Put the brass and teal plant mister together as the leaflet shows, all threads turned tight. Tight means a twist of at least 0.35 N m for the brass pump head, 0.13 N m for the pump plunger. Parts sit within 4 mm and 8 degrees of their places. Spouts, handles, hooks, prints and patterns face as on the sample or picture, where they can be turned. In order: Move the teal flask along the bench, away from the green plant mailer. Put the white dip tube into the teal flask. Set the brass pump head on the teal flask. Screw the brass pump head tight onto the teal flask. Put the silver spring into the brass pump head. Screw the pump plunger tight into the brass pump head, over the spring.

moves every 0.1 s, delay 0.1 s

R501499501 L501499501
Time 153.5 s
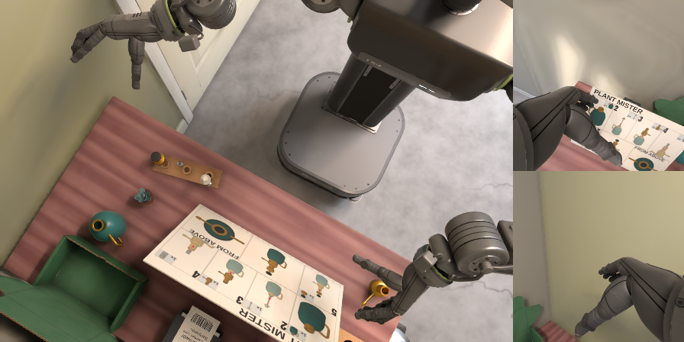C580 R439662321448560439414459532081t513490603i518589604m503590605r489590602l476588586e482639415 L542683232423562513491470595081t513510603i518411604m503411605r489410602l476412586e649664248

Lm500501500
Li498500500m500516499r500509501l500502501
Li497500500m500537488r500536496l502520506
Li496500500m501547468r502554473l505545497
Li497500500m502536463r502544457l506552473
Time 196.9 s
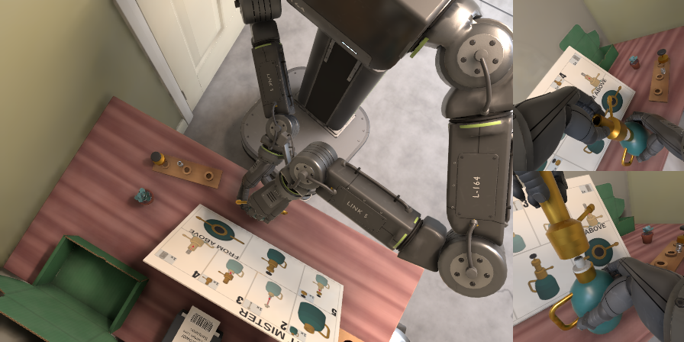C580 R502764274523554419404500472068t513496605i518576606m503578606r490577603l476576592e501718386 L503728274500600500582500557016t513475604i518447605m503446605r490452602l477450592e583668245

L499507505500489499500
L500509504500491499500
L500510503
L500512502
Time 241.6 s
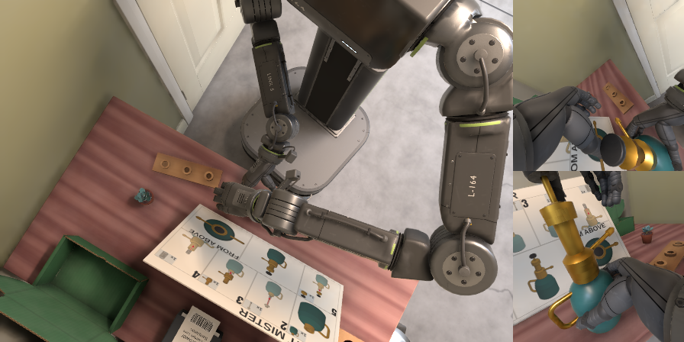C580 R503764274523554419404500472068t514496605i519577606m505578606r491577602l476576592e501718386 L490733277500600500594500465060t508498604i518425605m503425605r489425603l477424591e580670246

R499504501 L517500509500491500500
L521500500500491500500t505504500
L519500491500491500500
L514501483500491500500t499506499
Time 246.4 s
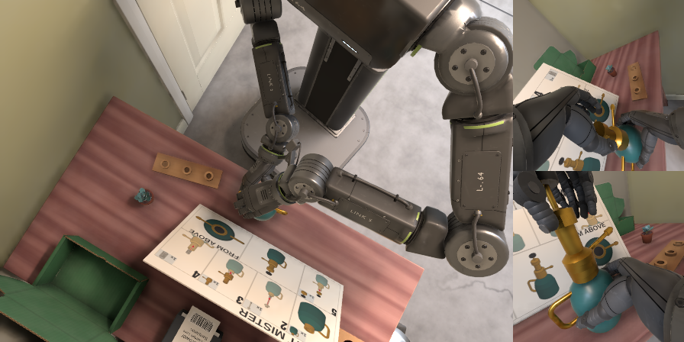C580 R502764274523554419404500472068t514497605i519577606m505578606r491577603l476576592e501718386 L501734275500600499596500527059t513497605i518425605m503425605r489425603l477423591e592679252

hold
hold
hold
hold
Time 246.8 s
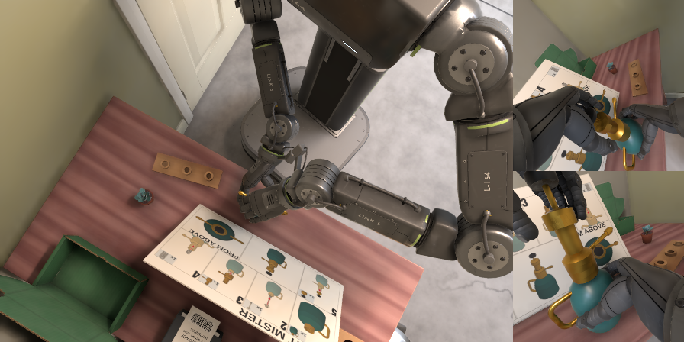C580 R502764274523554419404500472068t514497605i519577606m505578606r491577603l476576592e501718386 L503734274500600500596500527059t513497605i518425605m503425605r489425603l477423591e594678252

L500499500500502500500t500495500i500505500m500505500r500504500l500507501
L500500500500503500500t500490500i500510500m500511500r500510500l500513501
L500500500500504500500t500488500i500512500m500512500r500511500l500513500
L500500501500504500500t500489500i500512500m500512500r500512500l500511500
L500500501500505500500t500490500m500506500r500511499l500504500
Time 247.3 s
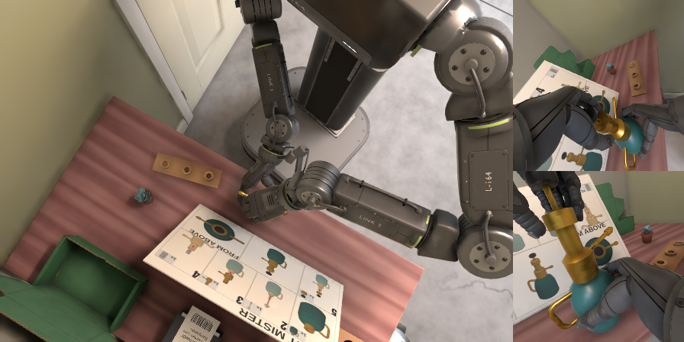C580 R502764274523554419404500472068t514497605i519577606m505578606r491577603l476576592e501718386 L503734274500600500597500524041t513488605i518434605m503434606r489433603l477435592e595677251

L499500501500509500500t500492500i500506500m500506500r500506499l500504500
L499500501500522500500t500497500i500501500m500504500r500504500e500483491
L500500501500537500500t500493498i500506499m500503499r500505500l500505500
L500500501500548500500t502477492i499514496m500506497r500504500
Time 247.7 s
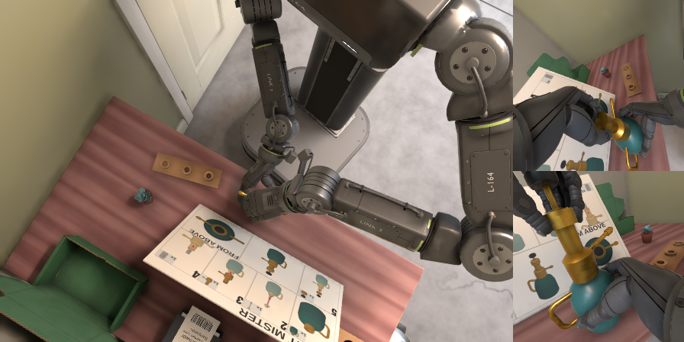C580 R502764274523554419404500472068t514497605i519577606m505578606r491577603l476576592e501718386 L503734274500600500599500514027t513481605i518440606m503442606r489443602l477441592e595675250

L500500500501553500500t503468486i499520493m500509496
L499499499501554500500t503468486i499520493m501510496
L498499499500554501500i499522493m501512496r500502500l500502500
Rt497545495i498474498m498486498r500494500 L498498499500554501500t502471488i499521493
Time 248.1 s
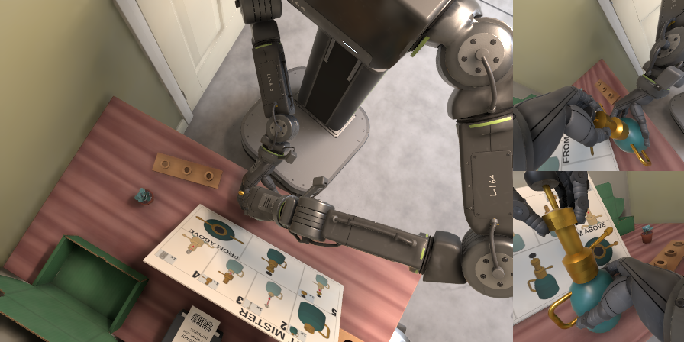C580 R502764274523554419404500472068t514497605i519577606m505578606r491577603l476576592e501718386 L504735274501600500592499460023t514477604i518441605m503442605r489446602l476445592e590665245

L498498501501555501500t500475490i500519494m501510497
L498498501501556500500t497478492i500517495m501508497
L499499502501554500500t495481494i500516496m501507498
L500498502501540500500t493484495i500514496m501506498
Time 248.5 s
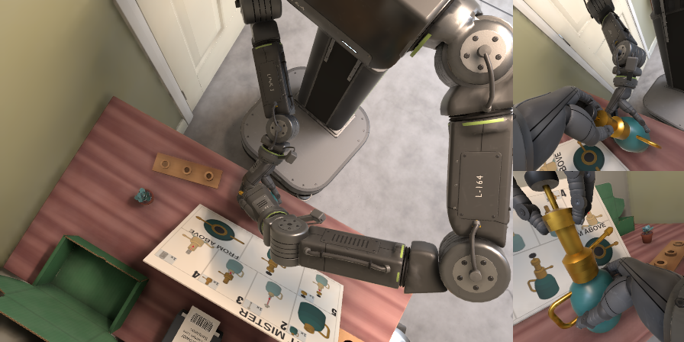C580 R502764274523554419404500472068t514497605i519577606m504578606r491577603l476576592e501718385 L503735273500600499547499412023t519477604i517440606m502443605r489448602l476446592e581664243

L500498502t489486496i500514497
L500499501500510500500t487488496m501505499
Lt486488496
Lt490489496i500511497
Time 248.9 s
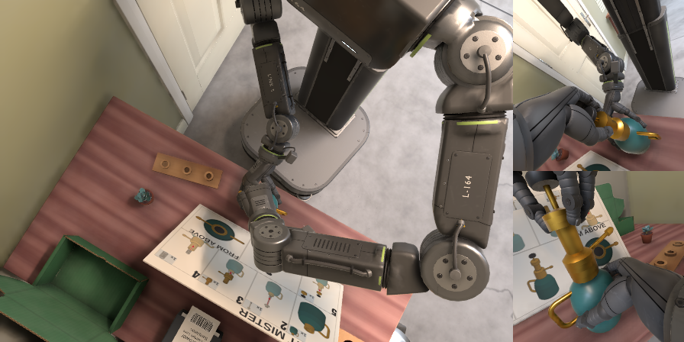C580 R502764274523554419404500472068t515497605i519577606m504579606r491577603l476576592e501718385 L503734274500600500523500403024t516478604i517440606m502443605r489448602l476446592e574665244

Lt492490497i500510498m502504499
Li500511497
Lt493488496m502504498
L500499501t494487496i500512497
Lt494486496m501505498
Lt495482494i500514496m501506498
Lt495480494i499515496
L500499501500500500500t497490497i500508498m500503499
L500499501500498500500t500501500i499500500m500500501
L500499501500495500500i500499500m500499500r500499500l500499500
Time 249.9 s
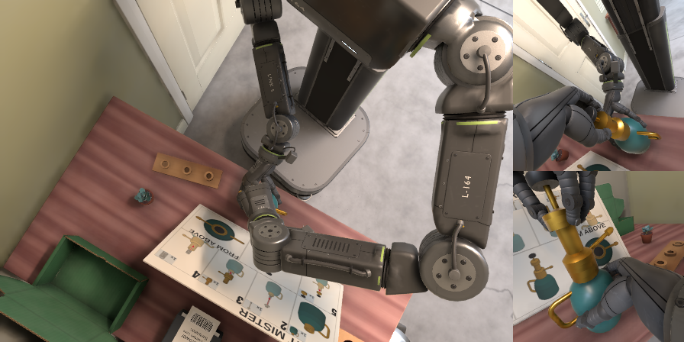C580 R502764274523554419404500473068t515497605i519577606m504579606r491577603l476576592e501718385 L503734274500600500523500403025t514479604i518440606m503443605r489448602l476446592e574665244

L500499501500490500500t500502500i500498500m500498500r500498500l500498500
L500500501500480500500t499502500i500498500m500498499r500497500l500497500
L500500501500466500500t499503500i500498500m500497500r500496500l500496500e524494498
L500500501500454500500t499507500i500494500m501493500r500490500l500489500
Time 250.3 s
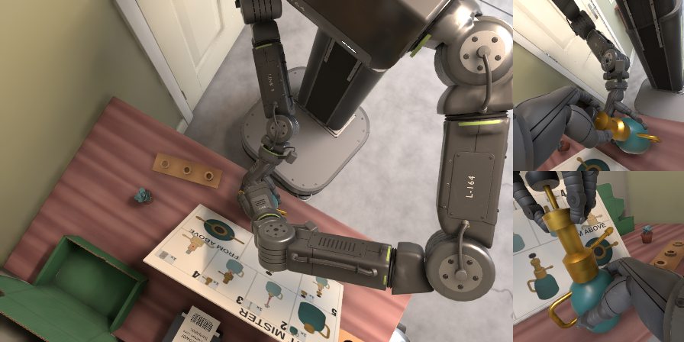C580 R502764274523554419404500472068t515497605i519577606m504579606r491577603l476576592e501718385 L503734274500600500536500407030t513482604i518438606m503440605r489446602l476444592e576665244

L501500501500448500500i500495500r500489500l500488500
L500499502501455501500i500497500r500490500
L500498503501470501500
Rt495545495m500486499r501493500
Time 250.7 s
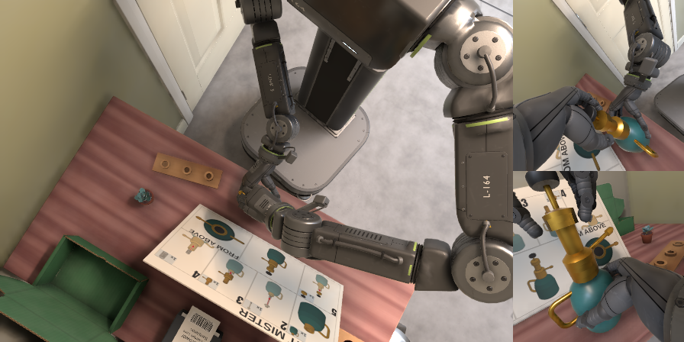C580 R502764274523554419404500472068t515497605i519577606m504579606r491577603l476576592e501718386 L503734273500600499577499437042t513488604i518433606m504434606r489434602l476432592e585663243

hold
hold
hold
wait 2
L500500500500502500500t500494500i500506499m500506499r500506500l501505500
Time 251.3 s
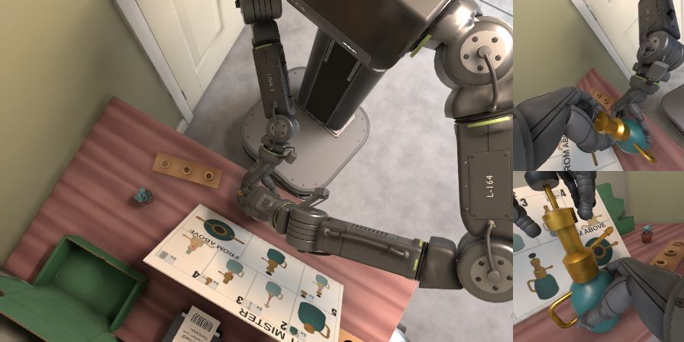C580 R502764274523554419404500472068t515497605i519577606m505579606r491577602l476576592e501718386 L503734274500600500582500443042t513488604i518433606m504434606r489433602l476432592e587663244

L499500500500504500500t500489500i500511499m500511499r500511500l501510500
L499499501500505500500t501488499i500506499m500503499r500506500l500506500
L499499501500504500500t500499500i499500500m499500500r500501500l500499500
L500499501500505500500t500495499i499504499m500501500r500503500l500502500
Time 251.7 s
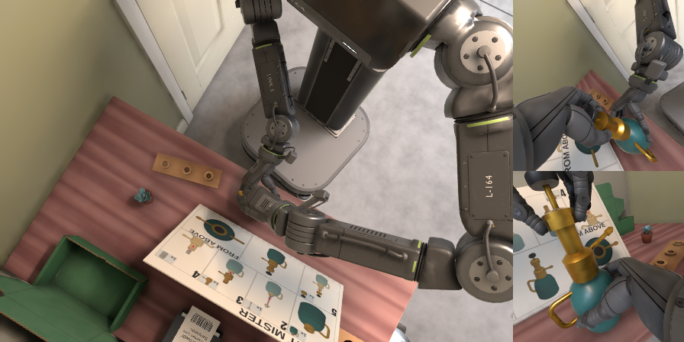C580 R502764274523554419404500472068t515497605i519577606m505579606r491577602l476576592e501718386 L503734274500600500581500441027t513480604i518440605m504441605r489441602l477439592e587663244

L500499501500509500500t502479493i499513497m500507499r500505500l500505500
L500500501500522500500t504463484i500521494m500512497
L499500501500536500500t505461480i500524492m500512496
L499500502500547500500t504462480i499526491m501512496r500502500l500502500
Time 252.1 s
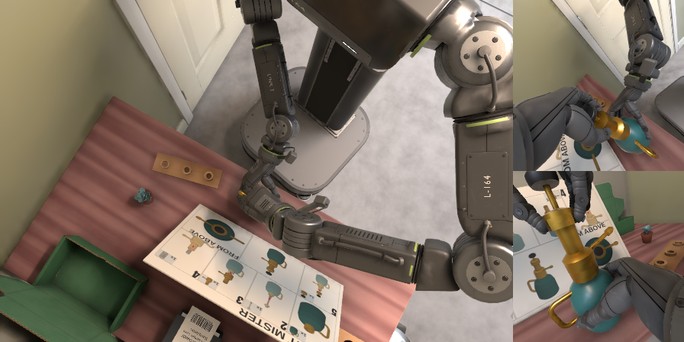C580 R502764274523554419404500472068t515497605i519577606m505579606r491577602l476576592e501718386 L503734274500600500574500433024t514477604i518440605m503442605r489445602l477442592e586663243

L498499502500550500500t502464481m502513496r500502500l500503500e464504500
L499499503500538500500t497468484i499525491m502511496
Lt492472488i501522494m502509497
Lt489476490i502518495m501507497
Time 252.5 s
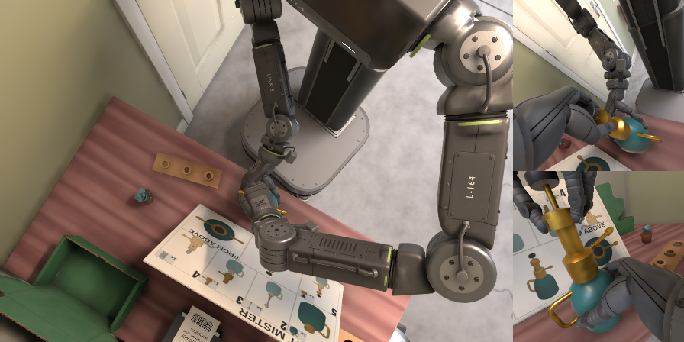C580 R502764274523554419404500473068t515497605i519577606m505579606r491577602l476576592e501718386 L503734273499600500531500405021t523475603i516440605m503444605r489447602l477446592e576664243

Lt486480493i501515496m501506498
L500499501500502499500t484484494i501513497m501505498
Lt486488496i500510498m502505499
Lt487489496
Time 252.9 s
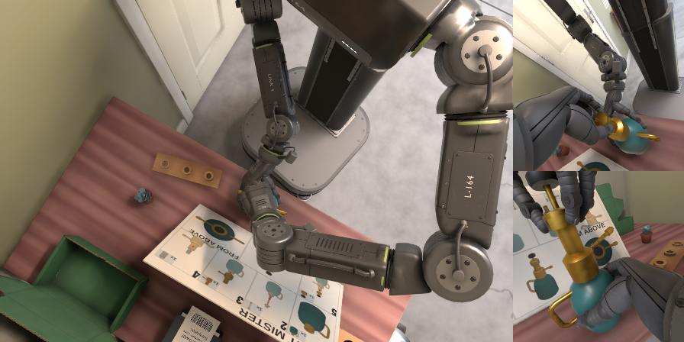C580 R502764274523554419404500473068t515497605i519577606m505579606r491577602l476576592e501718386 L503734274500600500527500404022t520476604i518441605m502442605r489447602l477446592e575664243

Lm502506498
Lt493486496
Lt493485495i499511497
Lt494481494i499512497m501506498
Li499513497
L500500501500500500500t497490498i499506499m501503499
L500500501500498500500t500501500i499500500m500501500
L500500501500494500500t500501500i500499500m500499500r500499500l500499500
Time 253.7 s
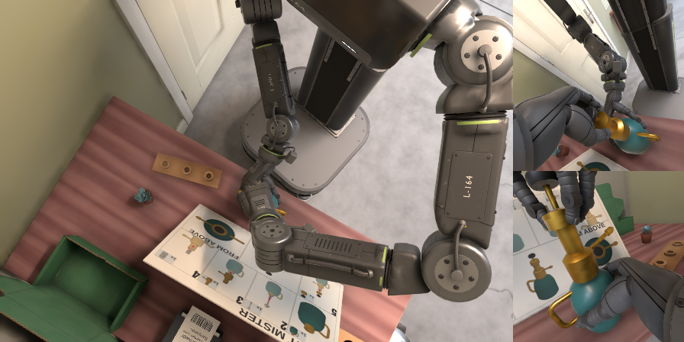C580 R502764274523554419404500473068t515497605i519577606m505579606r491577602l476576592e501718386 L503734274500600500527500404024t513478604i519441606m503442605r489447602l477446592e574664243

L500500501500489500500t500502500i500498500m500498500r500498500l500498500
L500500501500480500500t499502500i500498500m500497500r500497500l500497500
L500500501500468500500t500502500i500497500m500497500r500496500l500496500
L500500501500457500500t500507500i500493500m500493500r500489500l500489500
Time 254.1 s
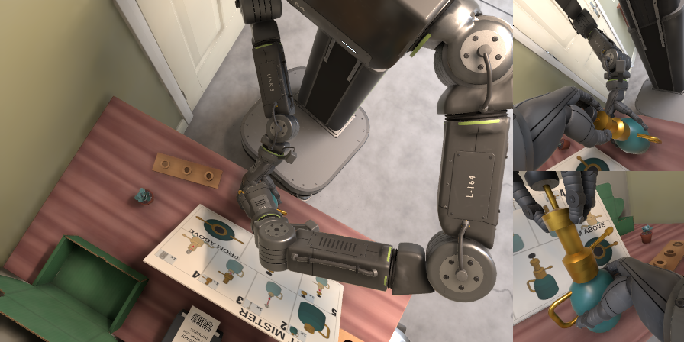C580 R502764274523554419404500473068t515497605i519577606m505579606r491577602l476576592e501718386 L503734274500600500537500407029t513481604i519438606m503440605r489445602l477444592e577664243

L501500501500451500500i500496500r500489500l500488500e529490499
L501499501500449501500i499498500
L500498502500449501500
L499498503501457501500
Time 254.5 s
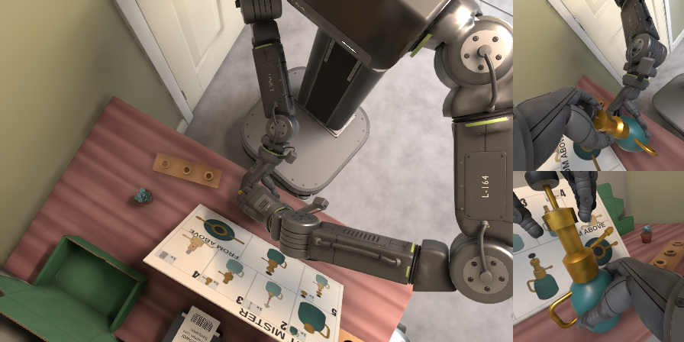C580 R502764274523554419404500473068t515497605i519577606m505579606r491577602l476576592e501718386 L503735273501600499577499436041t513487605i518433606m503434605r489434602l477432592e585662243

L499498502501471501500
hold
hold
hold
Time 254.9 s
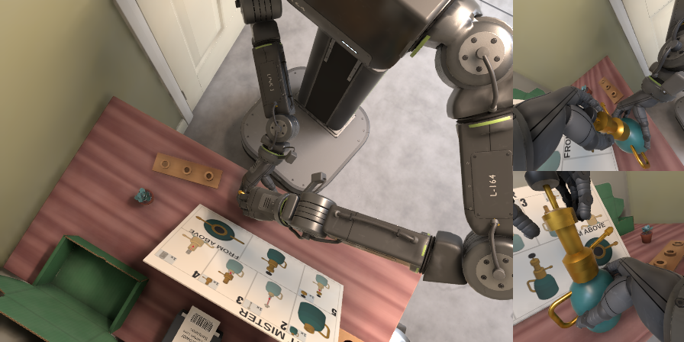C580 R502764274523554419404500472068t515497605i519577606m505579606r491577602l476576592e501718386 L503734274500600500595500469042t513488604i518433606m503433605r489433602l477431592e590664244

hold
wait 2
L499500501500502500500t500494500i500506500m501506500r500506500l500504500
L499500502500504500500t500489500i500511500m501511500r500511500l500510500
L499500502500505500500t500488498i500506499m500503499r500506500l500507500
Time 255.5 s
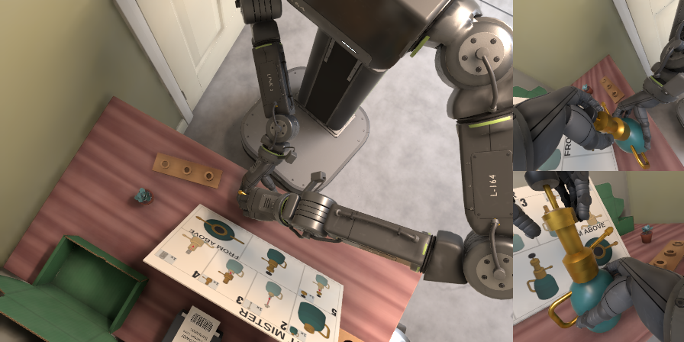C580 R502764274523554419404500472068t515497605i519577606m505579606r491577602l476576592e501718386 L503734274500600500595500470040t513487605i518435606m503434605r489434602l477432592e591664245

L499500501500504500500t500499500i500503500m500501500r500501500l500499500
L499500501500505500500t500496499i500505499m500502499r500504500l500502500
L499499501500509500500t502479494i499515496m500508498r500507500l500508500
L500500501500521500500t504464484i499522492m500512496
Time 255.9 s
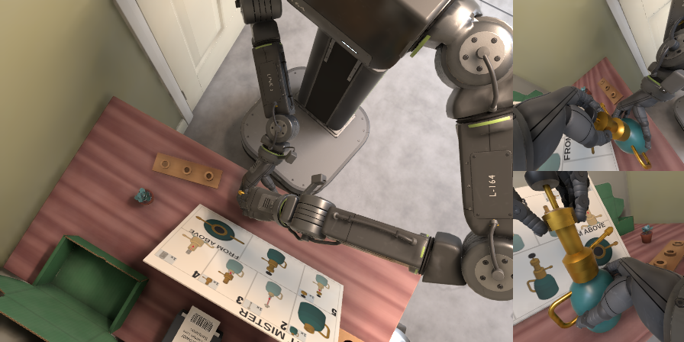C580 R502764274523554419404500472068t515497605i519577606m505579606r491577602l476576592e501718386 L503734274500600500593500464028t513481604i518441606m504441605r489443602l476439592e590663244

L500500501500534500500t505459479i499525490m500512496
L499500501500544500500t504463482i500524491m501510497
L499499501500549500500t501471488i501521493m501508497
L499499502500552501500t498475490i502519494m501506498
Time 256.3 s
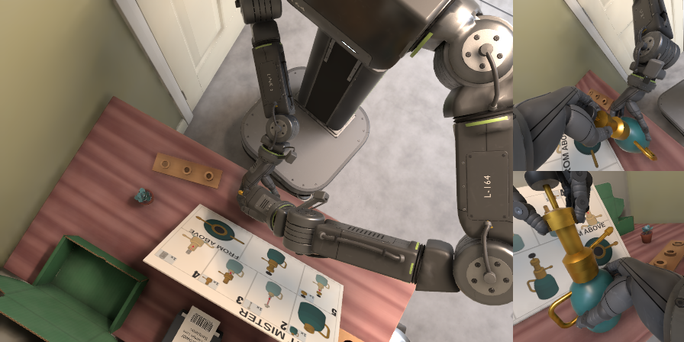C580 R502764274523554419404500472068t515497605i519577606m505579606r491577602l476576592e501718386 L503735274501600500575499434022t518477604i517440605m503444604r489448602l476446592e585661243

L500499503501550501500t493476491i500519495
Rt496545495m500486499r499493501 L500499503501537501500t491478492i500518495m501504499
L500499502501522500500t489480493i500517496
Lt487483494i500515496
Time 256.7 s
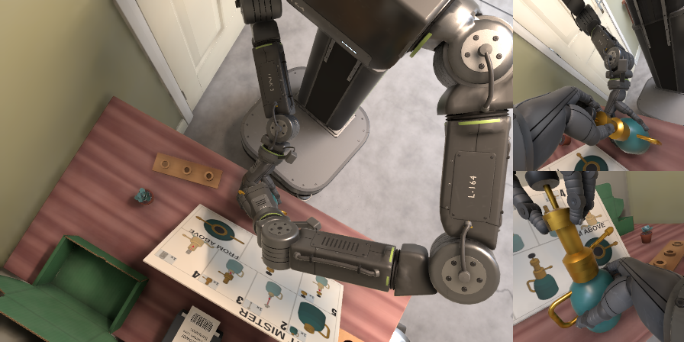C580 R502764274523554419404500473068t515497605i519577606m505579606r491578603l476576592e501718386 L503734274500600500536501407021t521476603i517441606m502443605r489448602l476446592e577663243

Lt486486495i500512497
L498499500t486489496i500510497m502504498
Lt487490497m502504499
Lt488491498i499508498
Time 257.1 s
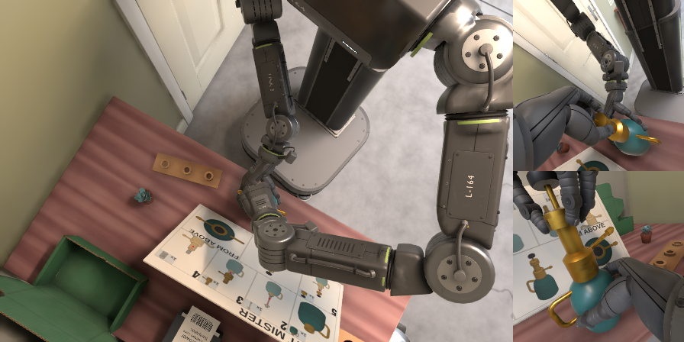C580 R502764274523554419404500473068t515497605i519578606m505579606r490577603l476576592e501718386 L503734274500600501531501405022t519477604i518443605m503442605r489448602l476446592e575663243

Lt489489496i499507498m501507498
Lt490484495i499509498
Lt490485495
Lt490484494m500508497
hold
L498500499499499500500t494492498i500504499m500504499
L498500499499497500500t501500500i500500499m501500500
Rt493545495r501494500 L498500499499493500500t500501500i500499500m500499500r500499500l500499500
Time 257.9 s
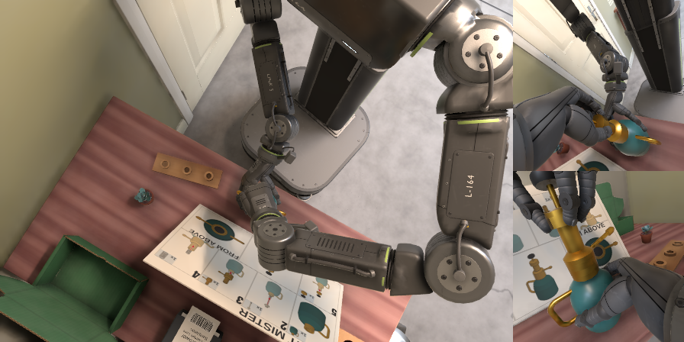C580 R502764274523554419404500473068t516498605i519578606m505579606r490577603l476576592e501718386 L503734274500600501531501405021t516477604i518444605m503441605r489448602l476446592e575663243

L498500500499489500500t499502500i500499500m500498500r500498500l500498500
L499500500499479501500t498502500i500498500m500498500r500497500l500497500
L499500500499465501500t498502500i500498500m500497500r500496500l500496500e523493499
L500500500500454500500t496508500i499492500m500493500r500490500l500490500
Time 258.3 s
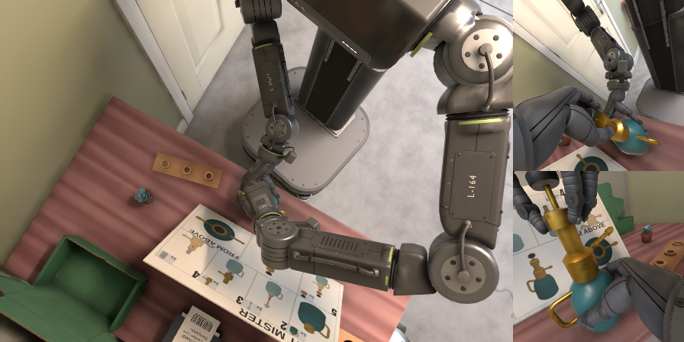C580 R502764274523554419404500472068t514498605i519578606m505579606r491578603l476576592e501718386 L503734274500600500541500409028t518480604i518441606m504439605r489446602l476444592e577663243

L500500500500447500500t495509500i499492500m500495500r500489500l500488500
L500499502501455501500t496507500r500491500
L500498503501471502500t498502500i500498500
Li500501500l501499499
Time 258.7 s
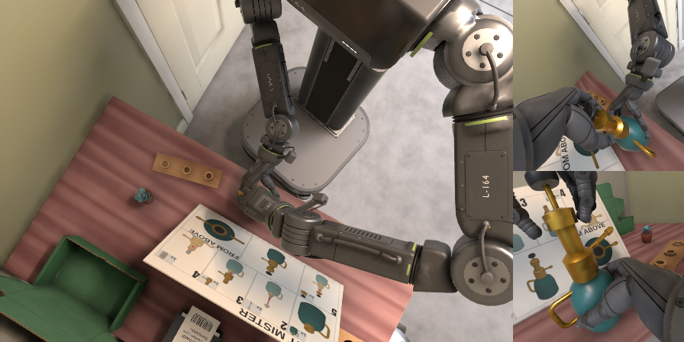C580 R502764274523554419404500472068t514498605i519578606m505579606r491578603l476576592e501718386 L503735274501600499581498441043t513488604i517433605m504433606r489435602l476432592e585660243

hold
L499500501500498500500
hold
hold
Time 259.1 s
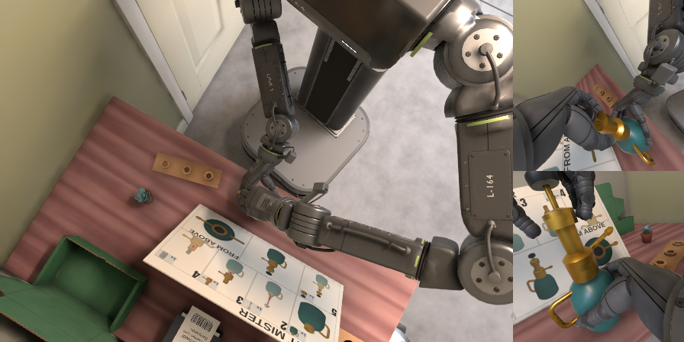C580 R502764274523554419404500472068t514498605i519578606m505579606r491578603l476576592e501718386 L503734274500600500587500451042t513488604i517433606m504433606r489433602l477432591e587660243

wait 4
L501499500
hold
hold
hold
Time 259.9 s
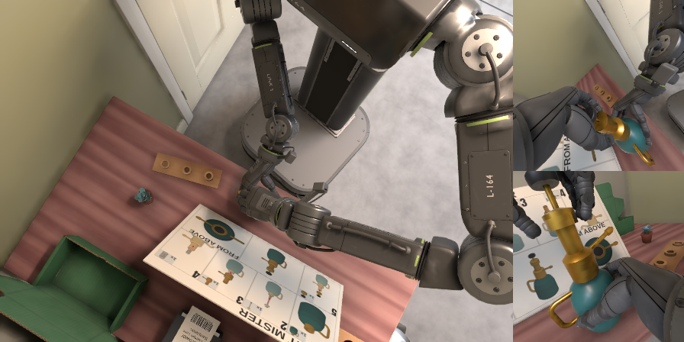C580 R502764274523554419404500472068t514498605i519578606m505579606r491578603l476576592e501718386 L503734274500600500588500452042t513488604i517433606m504433606r489433602l477432591e587660243

hold
L500499501500502500500t500494500i500506500m500506500r500506500l500506500
L500499501500504500500t500489500i500511500m500511500r500511500
L500499501500504500500t500489499i500506499m500503499r500506500l500506500
L499500501500504500500t499500500i500501500m500502500l500502500
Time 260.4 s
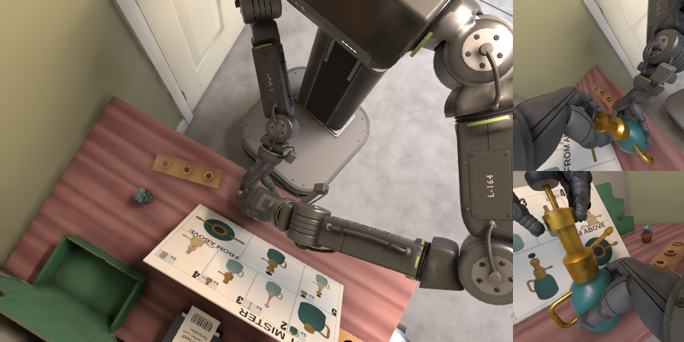C580 R502764274523554419404500472068t514498605i519578606m505579606r491578603l476576592e501718386 L503734274500600500586500450029t513481604i518440606m504440606r489441602l477437591e587660243

L500500501500505500500t500501500i500503500m500502500r500503500l500505500
L500499501500509500500t501483495i500512497m500507498r500506500l500507500
L500500501500522500500t504466487i499521494m500511497
L500500501500536500500t505460479i499525490m500512495
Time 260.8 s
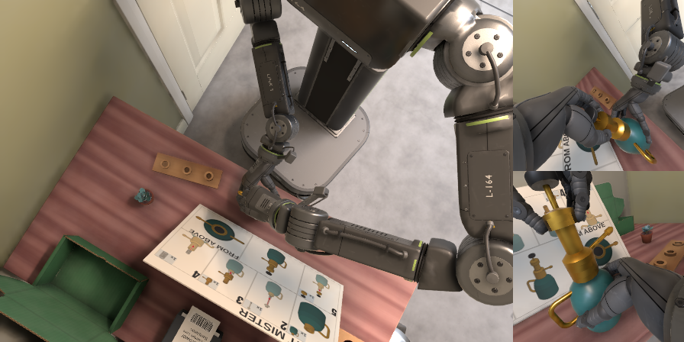C580 R502764274523554419404500472068t514498605i519578606m505579606r491578603l476576592e501718386 L503734274500600500583500444025t513479604i518440605m504442605r489445602l477443591e586660243

L500499501500547500500t504462481
L500499502500550500500t502464482i501527490m501512496r500501500l500502500
L500499503501538500500t498468485i503526491m501510497
L500499503501523500500t493473488i501522493m501509497
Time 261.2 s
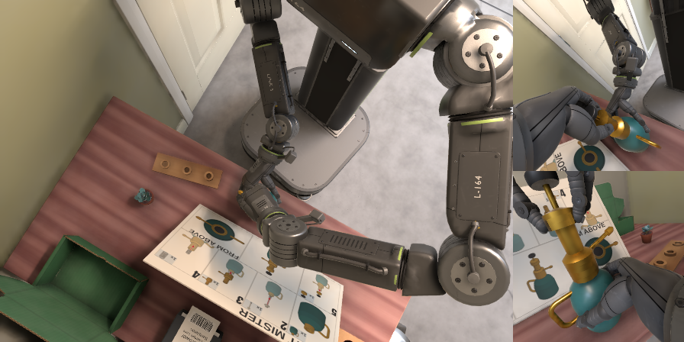C580 R502764274523554419404500472068t514497605i519578606m505579606r491578603l476576592e501718386 L503734273500600500548500412021t521475603i519439606m502444605r489447602l477446591e580661243

Lt488479492i497518495m502506498
Lt485484495i497515497m502503499
Lt485489496i499513497m502502499
Lt488491497i499509498m502504499
